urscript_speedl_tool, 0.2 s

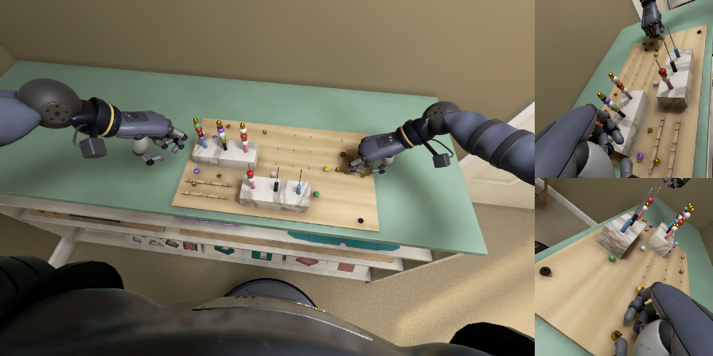R 277 579 354, -1 100 -7, -100 -1 5, 13, tips 17 27 106, 17 66 108, 7 43 74, -10 41 66, -22 39 60. L -227 448 318, 4 100 -6, -79 0 -61, 10, tips 18 -29 106, 18 -65 108, 7 -44 74, -10 -40 66, -21 -39 60. Base. Head 8 60. Camera 609, 0 86 50, 100 0 0

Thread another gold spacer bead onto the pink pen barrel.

speedl(in_tool([-0.003, -0.007, 0.003, 0.03, -0.03, -0.02]), a=5) # right
rq_move(221) # right
set_thumb([0.000, 0.000, 0.000]) # right
set_index([0.000, 0.000, 0.000]) # right
set_middle([0.000, 0.000, 0.000]) # right
set_ring([0.000, 0.000, 0.000]) # right
set_little([0.000, 0.000, 0.000]) # right
speedl(in_tool([0.000, 0.000, 0.000, 0.00, 0.00, 0.00]), a=5) # left
rq_move(227) # left
set_thumb([0.000, 0.000, 0.000]) # left
set_index([0.000, 0.000, 0.000]) # left
set_middle([0.000, 0.000, 0.000]) # left
set_ring([0.000, 0.000, 0.000]) # left
set_little([0.000, 0.000, 0.000]) # left
set_base([0.000, 0.000, 0.00])
set_head([0.00, 0.00])
